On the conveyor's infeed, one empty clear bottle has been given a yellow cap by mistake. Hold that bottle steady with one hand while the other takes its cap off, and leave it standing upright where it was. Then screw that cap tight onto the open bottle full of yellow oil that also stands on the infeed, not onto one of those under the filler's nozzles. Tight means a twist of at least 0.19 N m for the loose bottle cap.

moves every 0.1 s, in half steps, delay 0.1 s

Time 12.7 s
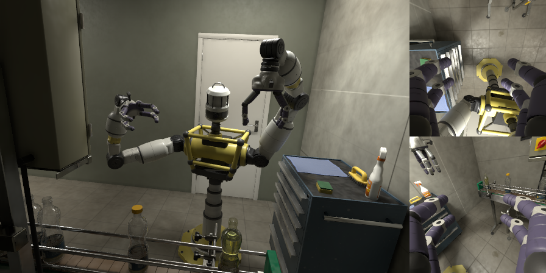C515 R417561561562522425422522442131t529416734i529573734m471573734r471427734e339655643 L577545509500600500401500516133t529584735i529425735m471425735r471575735e645519587

R500468504t500510500i500488500m500488500r500512500e487462531 L500464504500500500500t500491500i500512500m500512500r500488500e493462513
R500462502t500510500i500495500m500495500r500505500e490454527 L500460500t500490500i500512500m500512500r500488500e491456507
R500452498t500510500i500495500m500495500r500505500e492446523 L500456496t500490500i500512500m500512500r500488500e492454503
R500444500t500512500i500496500m500496500r500504500e492440521 L502446500t500490500i500512500m500512500r500488500e492454499
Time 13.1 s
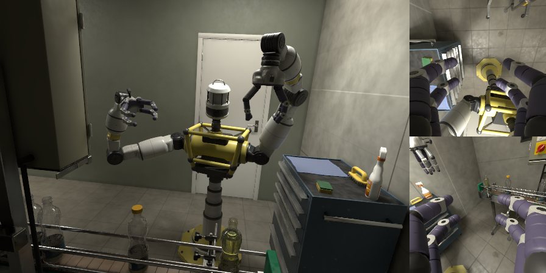C515 R417554562562522425422522442107t529429734i529562734m471562734r471438734e337645649 L577538509500600500401500516107t529572735i529440735m471440735r471560735e643510588

R500448500t500505500i500499500m500499500r500501500e493444517 L500446502t500489500i500512500m500512500r500488500e494454501
R498454500t500505500i500491499m500491499r500509499e495452516 L500454500t500488500i500512500m500512500r500488500e498454502
R498460500t500512499i500479497m500479497r500521497e497458514 L500462500t500488500i500512500m500512500r500488500e500458502
R500458500t500505500i500499500m500499500r500501500e497456512 L500458498t500488500i500513500m500513500r500487500e498458500
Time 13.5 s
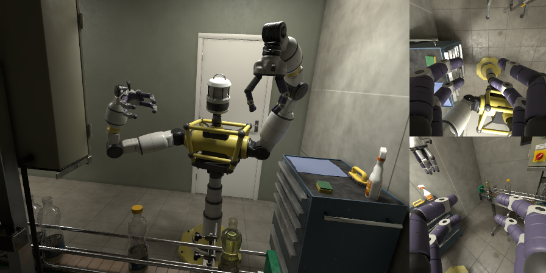C515 R417543562562523425422522442092t529438734i529555734m471555734r471445734e336634652 L577527510500600500401500516078t529558735i529454735m471454735r471546735e643501588

R500460500t500509499i500495499m500495499r500505499e497458512 L500458498t500487500i500513500m500513500r500487500e500458500
R500458500t500497501i500512502m500512502r500488502e497456512 L500458500t500487500i500513500m500513500r500487500e500456500
R500456500e497454510 L500456500t500487500i500513500m500513500r500487500e498456502
R500456500e497454508 L500458500t500487500i500513500m500513500r500487500e498456502
